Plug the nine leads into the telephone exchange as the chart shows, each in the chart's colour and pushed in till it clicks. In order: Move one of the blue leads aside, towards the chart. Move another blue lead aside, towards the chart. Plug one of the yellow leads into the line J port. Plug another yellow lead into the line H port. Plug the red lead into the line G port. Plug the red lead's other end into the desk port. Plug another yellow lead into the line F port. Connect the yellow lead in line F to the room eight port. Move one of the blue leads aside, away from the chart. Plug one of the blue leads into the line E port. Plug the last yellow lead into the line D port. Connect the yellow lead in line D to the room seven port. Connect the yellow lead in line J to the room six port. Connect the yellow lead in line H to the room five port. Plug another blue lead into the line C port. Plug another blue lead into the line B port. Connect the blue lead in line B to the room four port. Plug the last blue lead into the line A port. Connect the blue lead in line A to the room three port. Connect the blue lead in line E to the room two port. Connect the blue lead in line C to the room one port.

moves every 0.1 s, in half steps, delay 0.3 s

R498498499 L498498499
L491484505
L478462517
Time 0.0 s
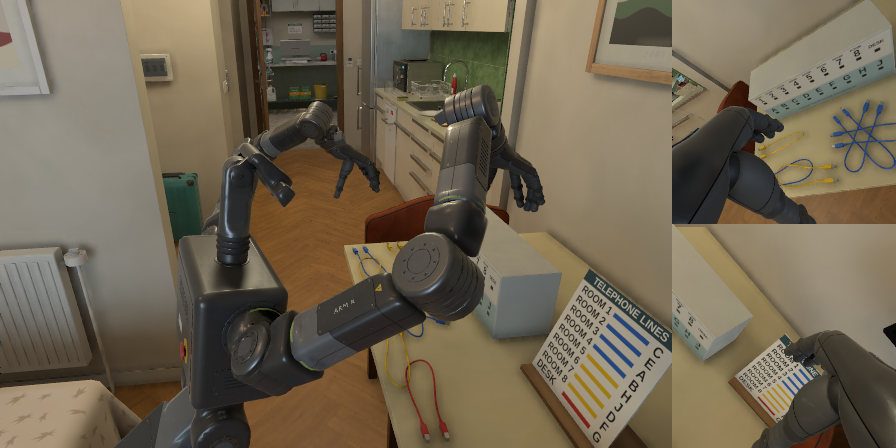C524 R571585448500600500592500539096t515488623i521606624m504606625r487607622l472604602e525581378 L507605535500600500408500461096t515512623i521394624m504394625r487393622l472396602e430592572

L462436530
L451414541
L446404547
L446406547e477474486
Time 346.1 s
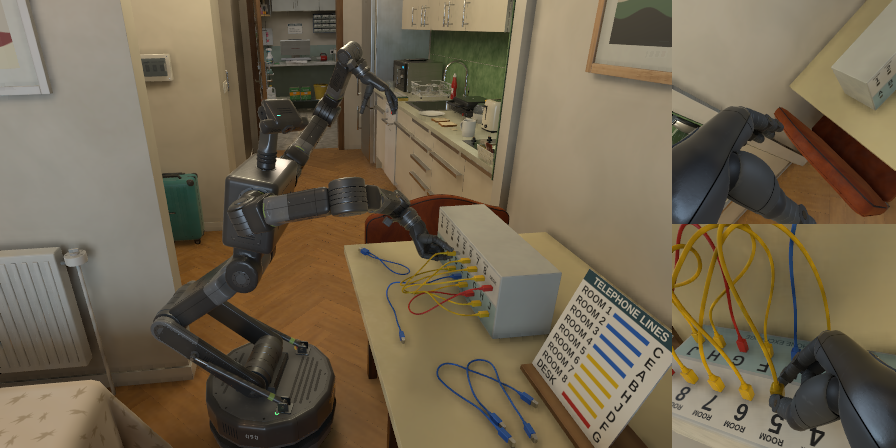C524 R576660547582503442496600499000t515536624i517556625m507545563r490543556l478542551e500604520 L533575667500600500401500516096t515512623i521394624m504394625r487393622l472396602e485584718

R508500500t506527488
R510498499
R508498500
R507498502
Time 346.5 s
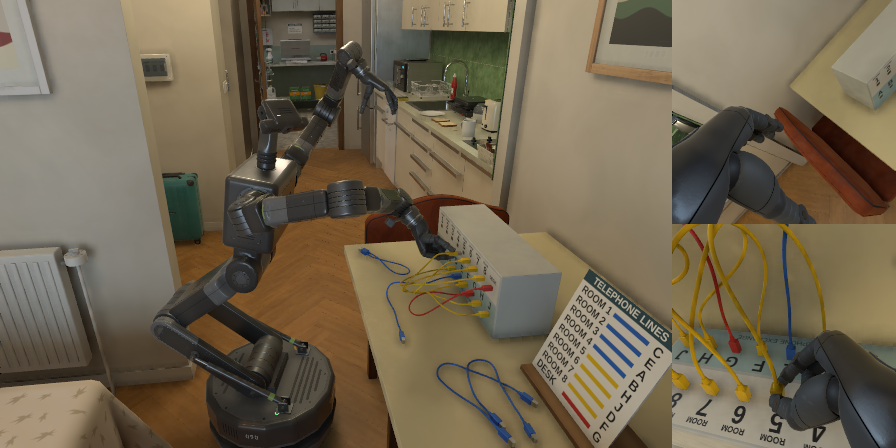C524 R578661547582509443495600509000t516536624i517556625m507545563r490543556l478542551e499605518 L533575667500600500401500516096t515512623i521394624m504394625r487393622l472396602e485584718

R504498499
R503496497
Rt501527488
hold
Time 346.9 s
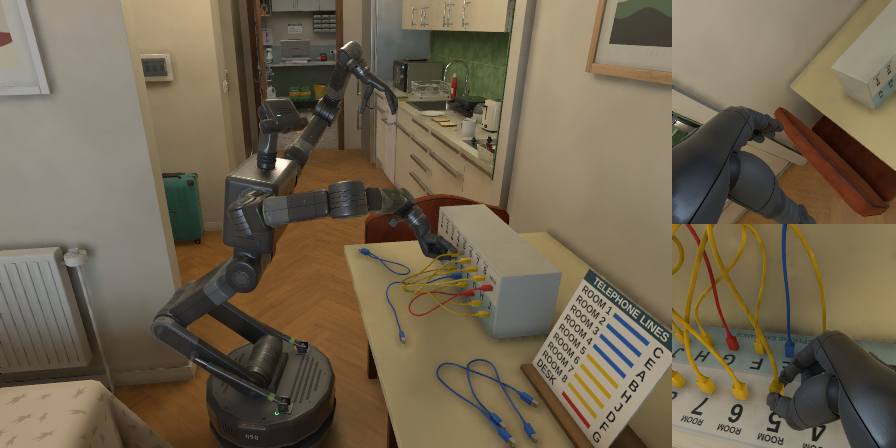C524 R580661548582509443495600508000t519536624i517556625m507545563r490543556l478542551e500606519 L533575667500600500401500516096t515512623i521394624m504394625r487393622l472396602e485584718

hold
R503494497510500499500
R503494497516500499500
R502494496513500499500t500526489
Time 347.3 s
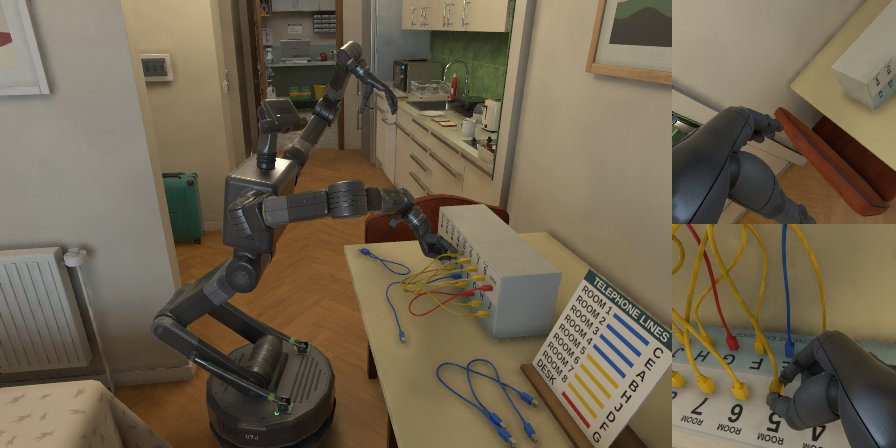C524 R580661548582509443495599509000t519536624i517556625m507545563r490543556l478542551e500606519 L533575667500600500401500516096t515512623i521394624m504394625r487393622l472396602e485584718

R504496496503500500500
R504498499487500498500
R504500499478500496500
hold
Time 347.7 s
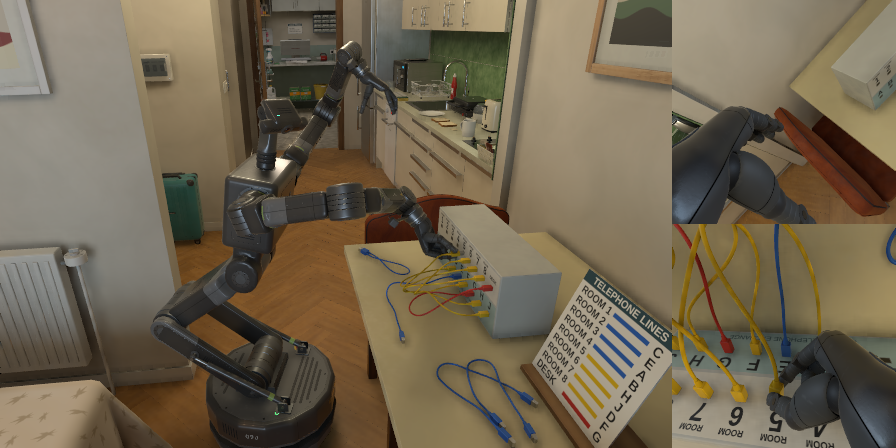C524 R580661548582514444495598516000t519536624i517556625m507545563r490543556l478542551e499606516 L533575667500600500401500516096t515512623i521394624m504394625r487393622l472396602e485584718

R504496496500498500500
R506494495506498500500t499526489i505472486
hold
R507496496
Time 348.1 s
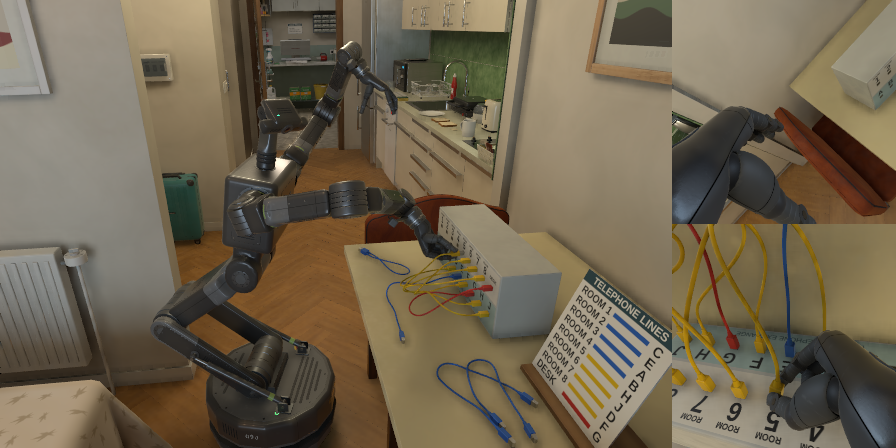C524 R580661548582507443496600506000t519536624i517556625m507545563r490543556l478542551e500606520 L533575667500600500401500516096t515512623i521394624m504394625r487393622l472396602e485584718

hold
hold
hold
R500496494
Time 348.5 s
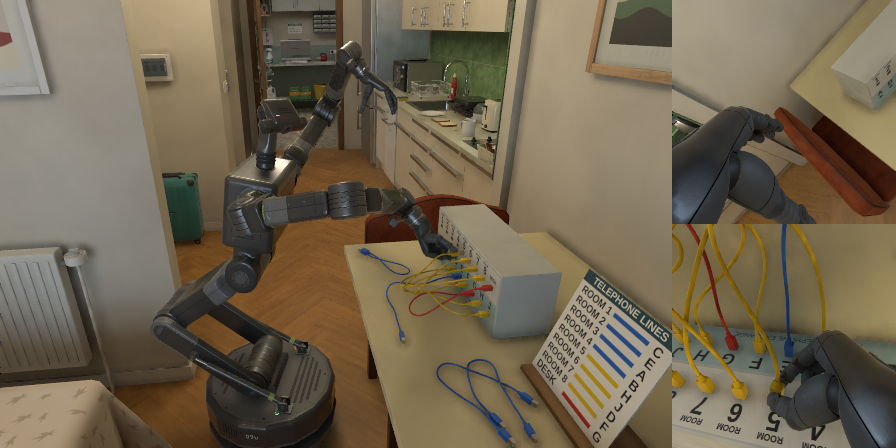C524 R580661548582509444495599509000t519536624i516556625m507545563r490543556l478542551e500606519 L533575667500600500401500516096t515512623i521394624m504394625r487393622l472396602e485584718

R495496494t498526488i505472485
R490496495
R489496497
R490496498
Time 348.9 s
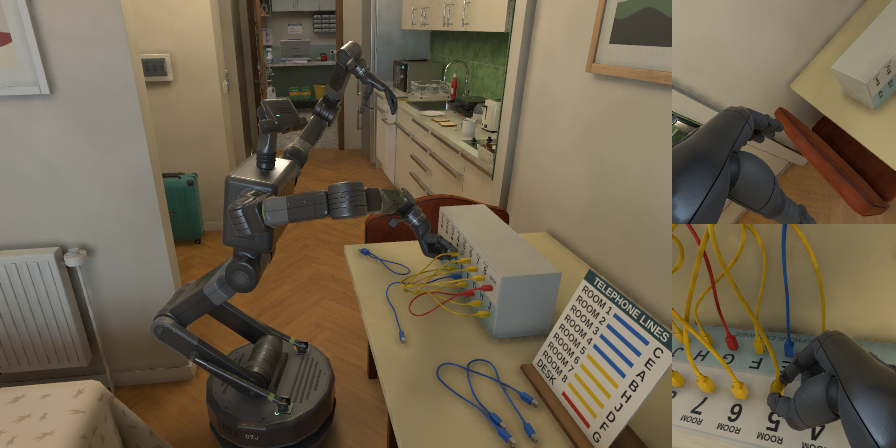C524 R580661548582509444495599509000t518536624i516556625m507545563r490543556l478542551e500606519 L533575667500600500401500516096t515512623i521394624m504394625r487393622l472396602e485584718

Rt505526489
hold
hold
R497498497506500495500
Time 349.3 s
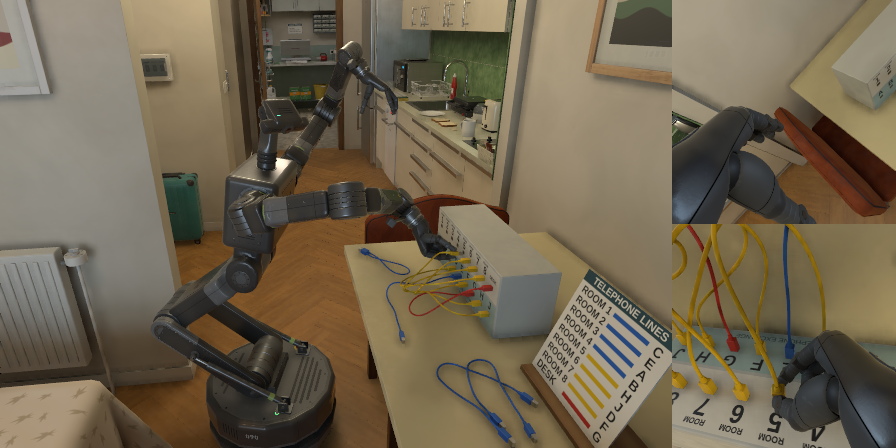C524 R578661548582509444495600509000t512536623i517556625m507545563r490543556l478542551e499606517 L533575667500600500401500516096t515512623i521394624m504394625r487393622l472396602e485584718

R497498497513500491500
R497498497516498488500
R496498498518498487500t508526489
R496498498516498488500e490502480
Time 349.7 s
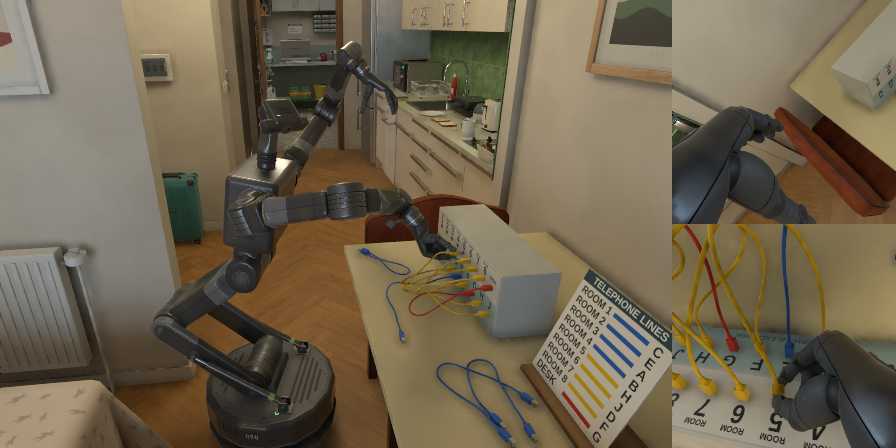C524 R578661547583508444499599513000t512536623i517556625m507545563r490543556l478542551e498606515 L533575667500600500401500516096t515512623i521394624m504394625r487393622l472396602e485584718

R499498499512498489500
hold
R499496499501500499500
hold
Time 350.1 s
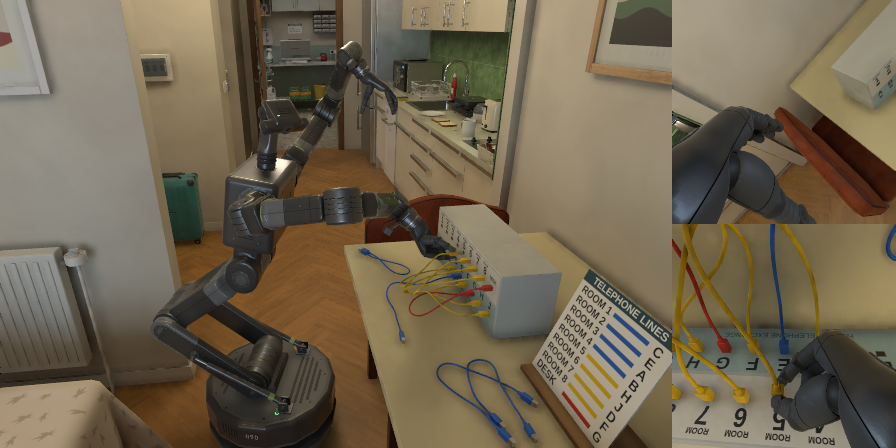C524 R578661547584508446506597523000t513536623i517556625m507545563r490543556l478542551e496607512 L533575667500600500401500516096t515512623i521394624m504394625r487393622l472396602e485585718

hold
hold
hold
R499500499492500500500
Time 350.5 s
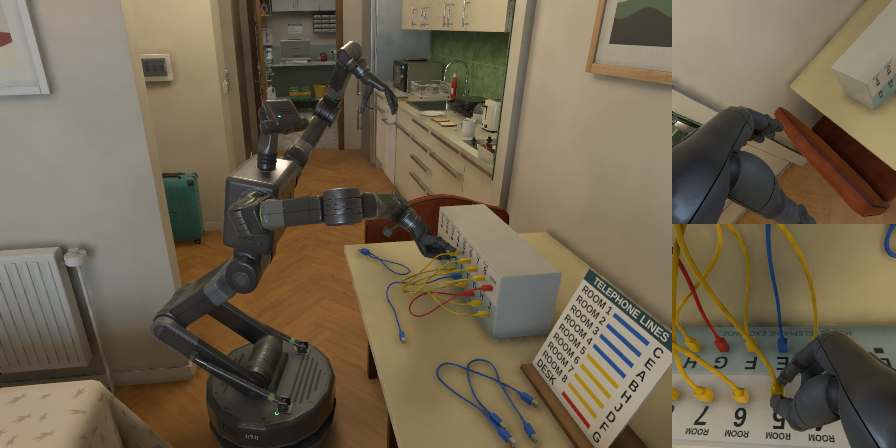C524 R578661547584507446508597525000t514536624i517556625m507545563r490543556l478542551e496607511 L533575667500600500401500516096t515512623i521394624m504394625r487393622l472396602e485585717

R500502500483500499500
R501502501486502499500t507527489
R501500501
R503498500499500501500
R504498499
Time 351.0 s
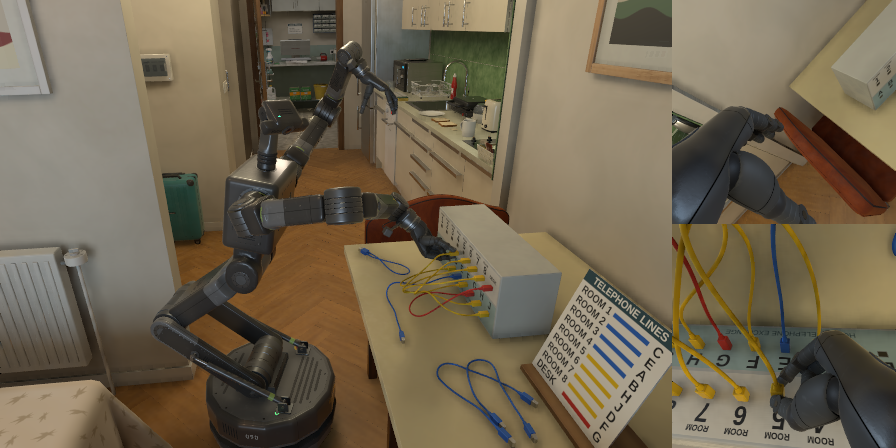C524 R578661547584504446508598519000t514536624i517556625m507545563r490543556l478542551e497607513 L533575667500600500401500516096t515512623i521394624m504394625r487393622l472396602e485585717

R504498499
R504498499
hold
hold
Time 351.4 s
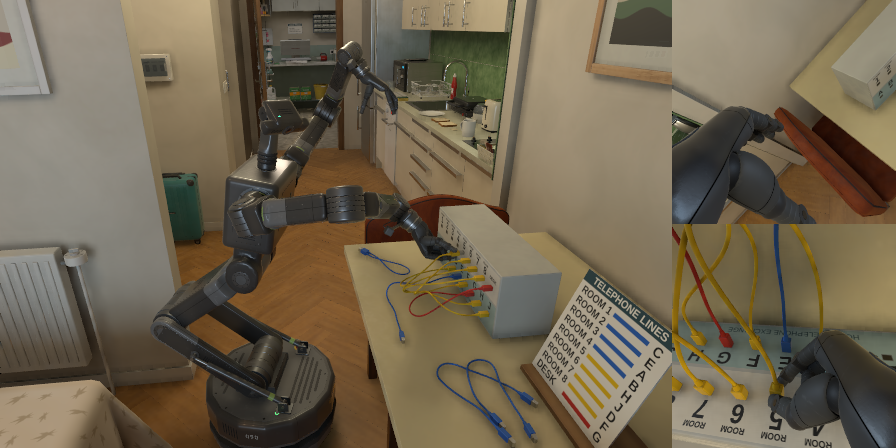C524 R580661548584503446507598516000t517535624i517556625m507545563r490543556l478542551e498607514 L533575667500600500401500516096t515512623i521394624m504394625r487393622l472396602e485585717

hold
R500494497500500506500
R497490497499500511500
R500490497500500508500
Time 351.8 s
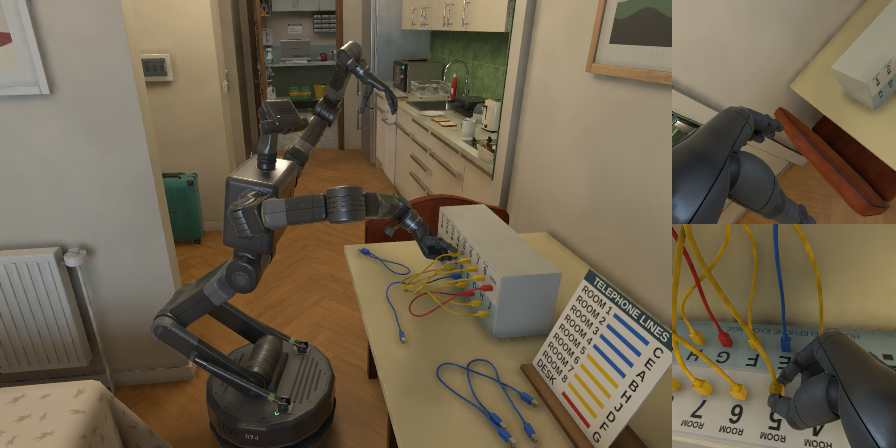C524 R580661548584503446507598516000t517535624i517556625m507545563r490543556l478542551e498608515 L533575667500600500401500516096t515512623i521394624m504394625r487393622l472396602e485585717

hold
R501496499
R504496499500500500500
hold
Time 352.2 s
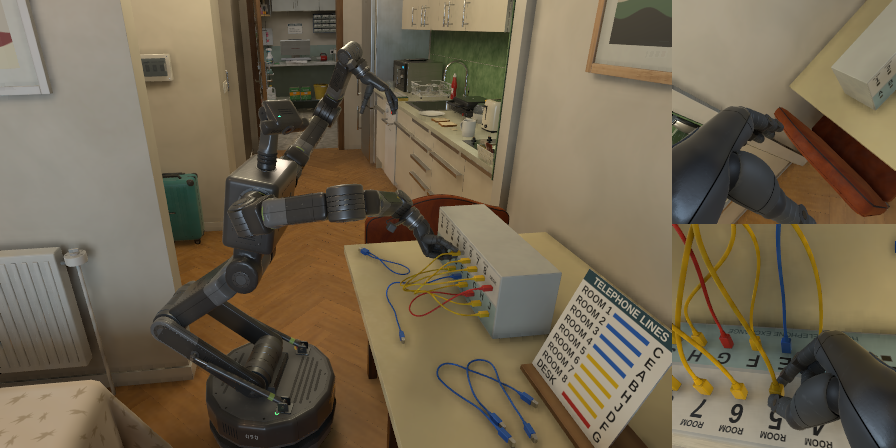C524 R580661548584507446501599516000t517535624i517556625m507545563r490543556l478542551e498607515 L533575667500600500401500516096t515512623i521394624m504394625r487393622l472396602e485585717

R506496497
hold
hold
R497496497
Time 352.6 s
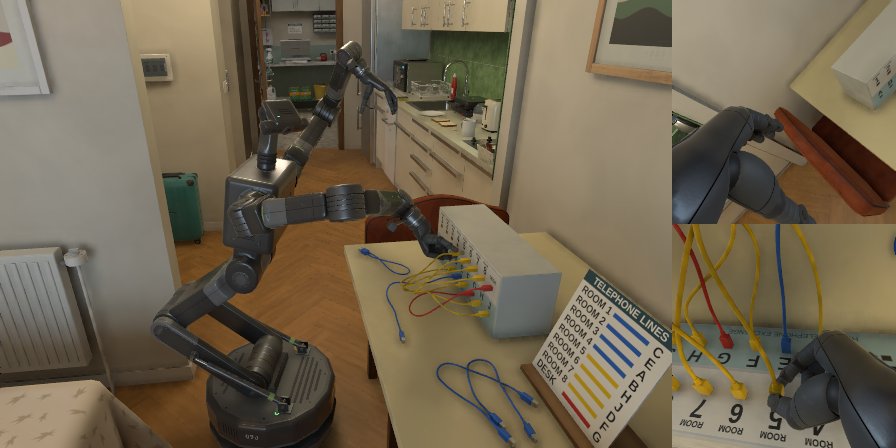C524 R580661548583508445501599516000t517535624i517556625m507545563r490543556l478542551e498607515 L533575667500600500401500516096t515512623i521394624m504394625r487393622l472396602e485585717

R492496497
R489496497
R486496496t504528487i504473486
R489496497
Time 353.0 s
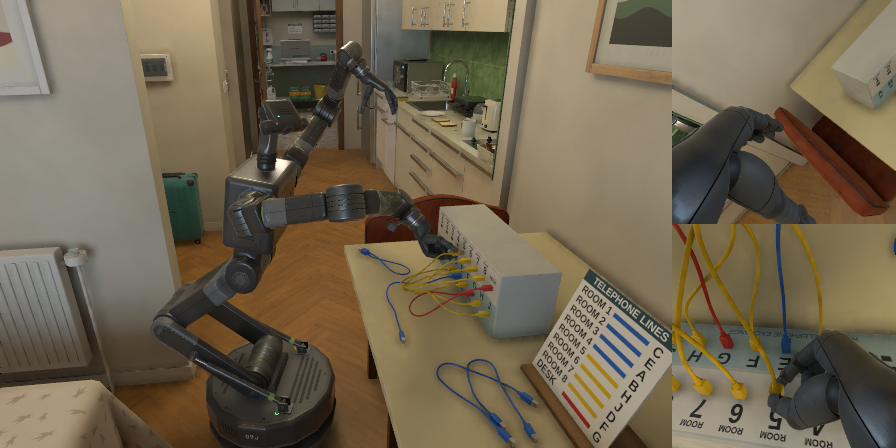C524 R580661548584508446501599516000t517535624i517556625m507545563r490543556l478542551e498607515 L533575667500600500401500516096t515512623i521394624m504394625r487393622l472396602e485585717

R493498498
hold
hold
R500504503483500499500
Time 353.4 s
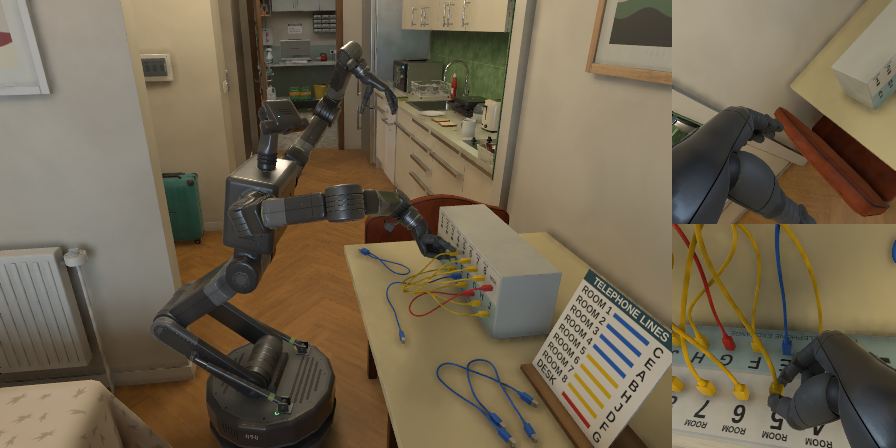C524 R578660547584508446501599516000t517535624i517556625m507545563r490543556l478542551e498606514 L533575667500600500401500516096t515512623i521394624m504394625r487393622l472396602e485585717

R500506506469498498500
R500504506477498499500
R503500500492500500500
R503498497
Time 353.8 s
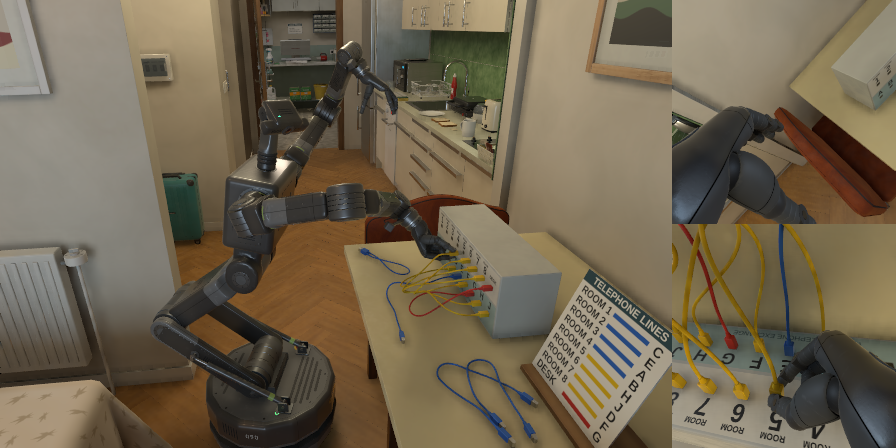C524 R578661548584501446501600504000t517535624i517556625m507545563r490543556l478542551e500606518 L533575667500600500401500516096t515512623i521394624m504394625r487393622l472396602e485585717

R503498497
R504498499
R506498500
hold
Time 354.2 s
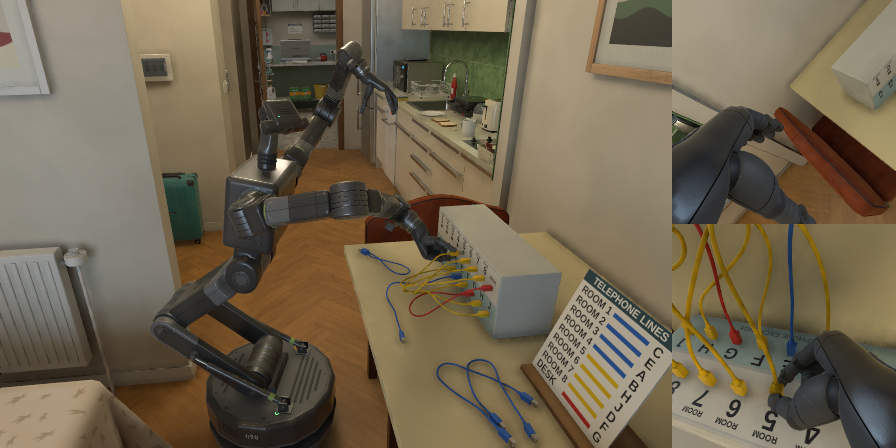C524 R579661548584499446502600500000t517535624i517556625m507545563r490543556l478542551e500607520 L533575667500600500401500516096t515512623i521394624m504394625r487393622l472396602e485585717

Rt502527488
hold
hold
R497496500
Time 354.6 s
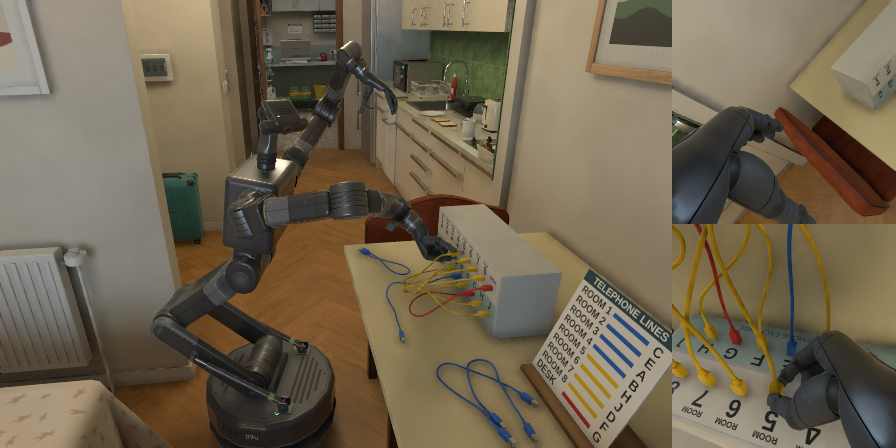C524 R580662548584499445501600500000t518536624i517556625m507545563r490543556l478542551e501607520 L533575667500600500401500516096t515512623i521394624m504394625r487393622l472396602e485585717

R494496500e497492500
R490496498
R489496499
R492498497
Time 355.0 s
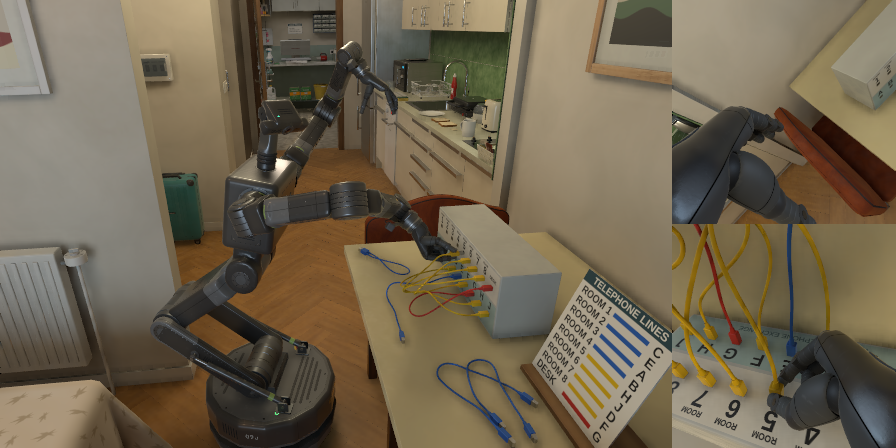C524 R579662549584499446501600500000t518536624i517556625m507545563r490543556l478542551e501607520 L533575667500600500401500516096t515512623i521394624m504394625r487393622l472396602e485585717

hold
hold
hold
R499498496499498501500
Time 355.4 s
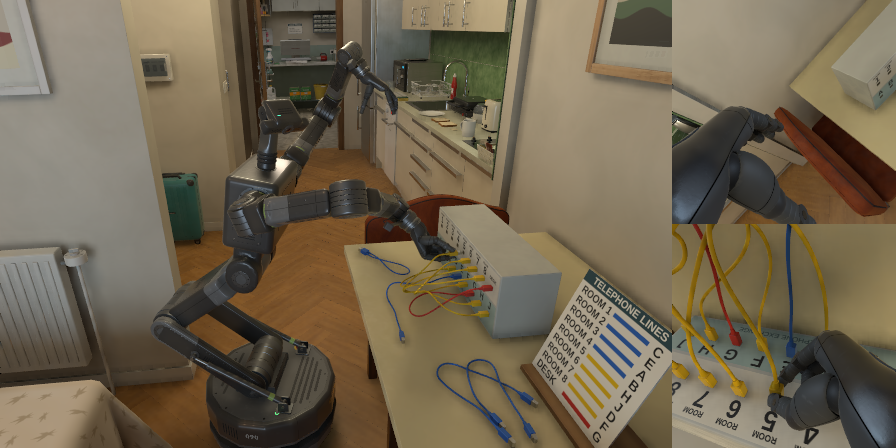C524 R578661548584499446502600501000t517536624i517556625m507545563r490543556l478542551e500606520 L533575667500600500401500516096t515512623i521394624m504394625r487393622l472396602e485585718

R502498493498498504500
hold
R503496497
R504496499
R506498500
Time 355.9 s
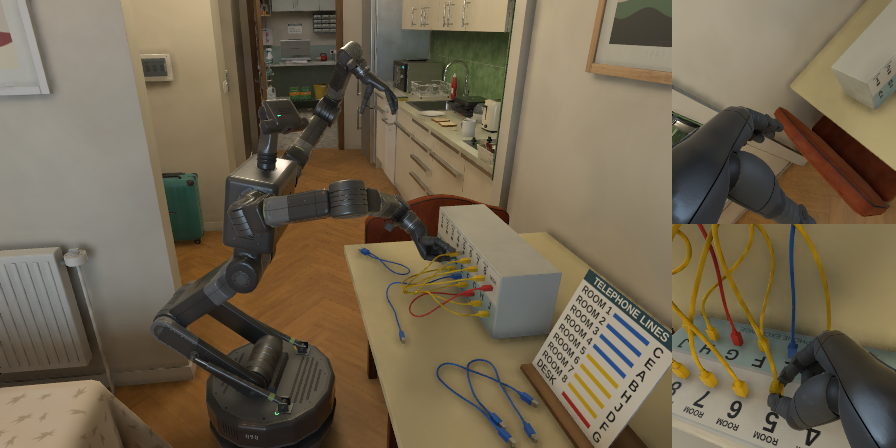C524 R579662548584500446500600500000t517536624i517556625m507545563r490543556l478542551e500606519 L533575667500600500401500516096t515512623i521394624m504394625r487393622l472396602e485584717

R504498499
R504498499
hold
Rt501527488
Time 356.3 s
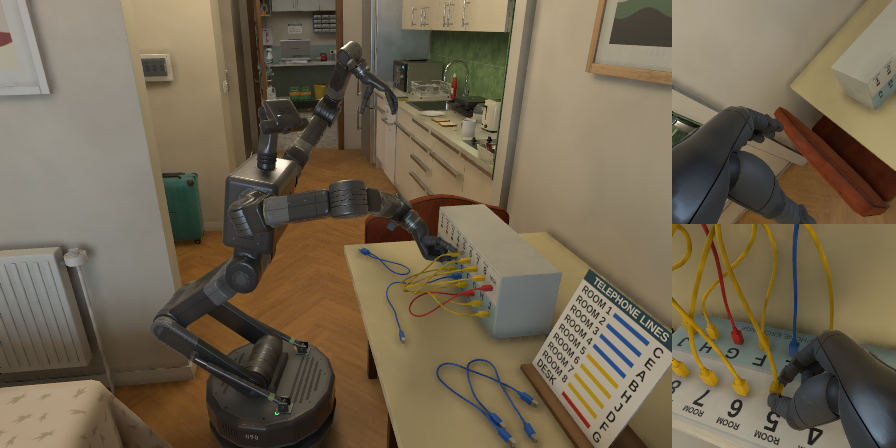C524 R580661548584500446500600500000t518536624i517556625m507545563r490543556l478542551e500606520 L533575667500600500401500516096t515512623i521394624m504394625r487393622l472396602e485584717

hold
hold
R499494499500498508500
R499490499499498517500
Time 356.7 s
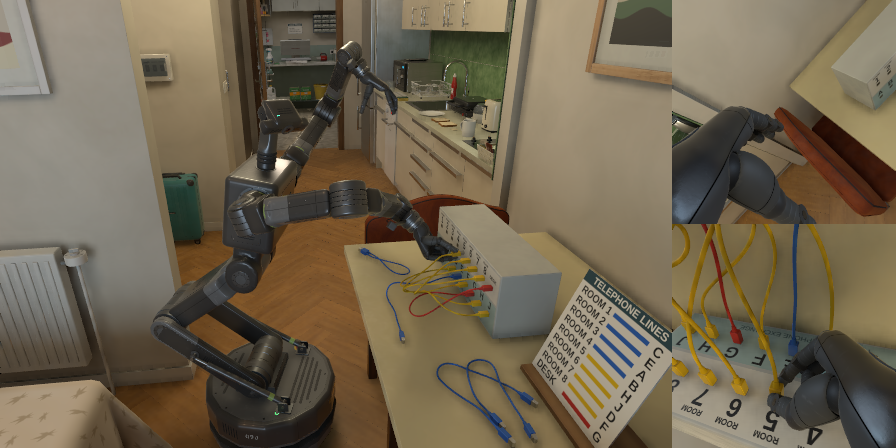C524 R580661548584500446500600500000t518536624i517556625m507545563r490543556l478542551e500606520 L533575667500600500401500516096t515512623i521394624m504394625r487393622l472396602e485585717

R499492499498498513500
R501496499
hold
R501498499
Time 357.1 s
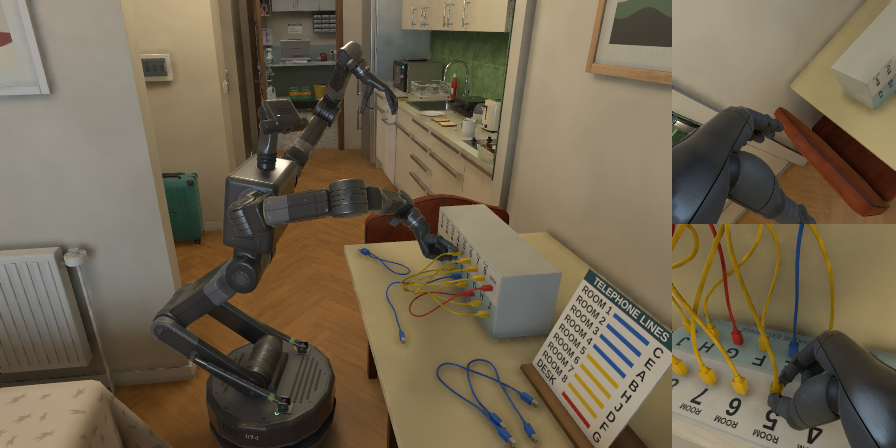C524 R580661548585506447492600499000t517536624i517556625m507545563r490543556l478542551e500605520 L533575667500600500401500516096t515512623i521394624m504394625r487393622l472396602e485585717

R504498499
hold
hold
hold
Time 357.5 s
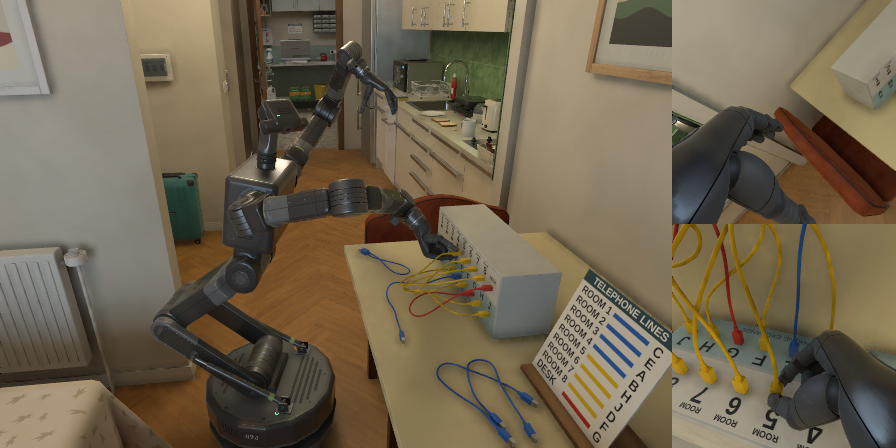C524 R580661548585506447492600499000t517536624i517556625m507545563r490543556l478542551e500605520 L533575667500600500401500516096t515512623i521394624m504394625r487393622l472396602e485585717

hold
R506496500500500503500t501531485i506468482
R508496500500500506500t502536481i507464477
R510496502501500507500t503537480i508463476
R513494502501500507500
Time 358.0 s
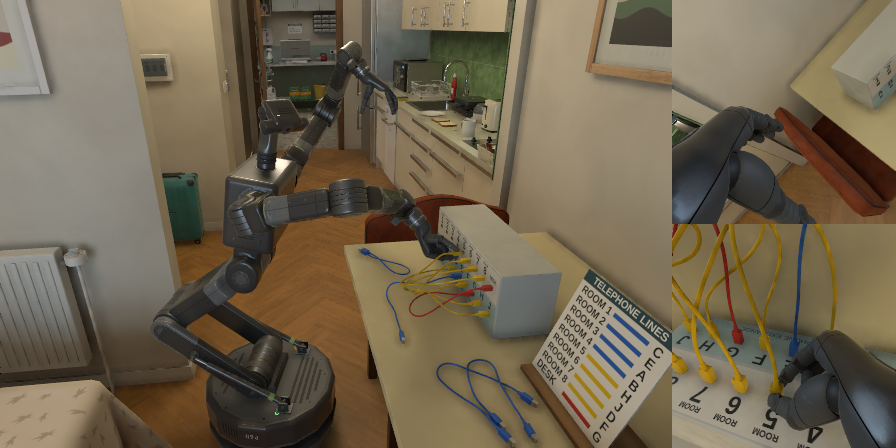C524 R581661548585506447492600499000t517536624i517556625m507545563r490543556l478542551e500605521 L533575667500600500401500516096t515512623i521394624m504394625r487393622l472396602e485585717

R514494501500498506500t502536480
R517496501500498506500
R520496501498498504500t501534482
R521496500500500503500t502535480
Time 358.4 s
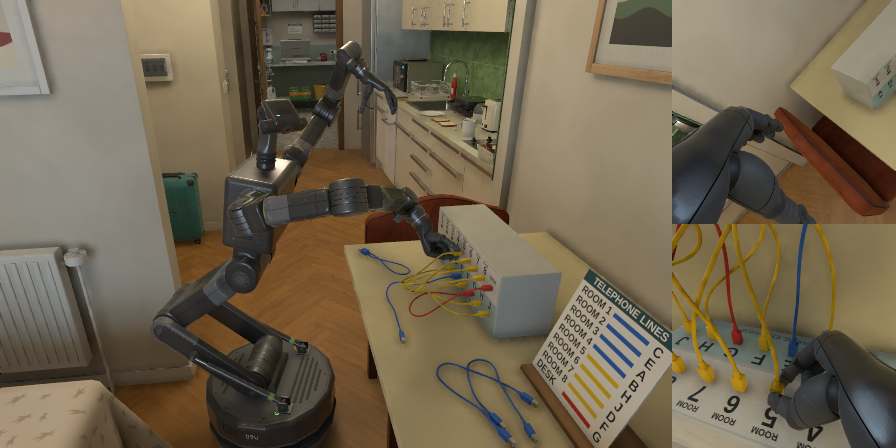C524 R582661548584511447487599499000t518537623i516556625m507545563r490543556l478542551e501605522 L533575667500600500401500516096t515512623i521394624m504394625r487393622l472396602e485585717

hold
R514498501500498500500
hold
hold
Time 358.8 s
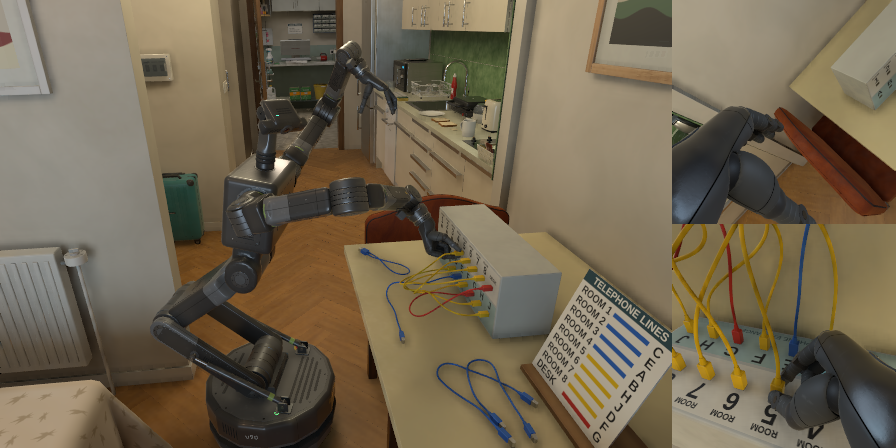C524 R583660548583513447483599498000t519538623i516558625m507545563r490543556l478542551e502606523 L532575667500600500401500516096t515512623i521394624m504394625r487393622l472396602e485585717

R501498499t501532483i508463478
R492498497t500524489i505472486
R493498498t500509497i501490497
Rt501500500i500501500
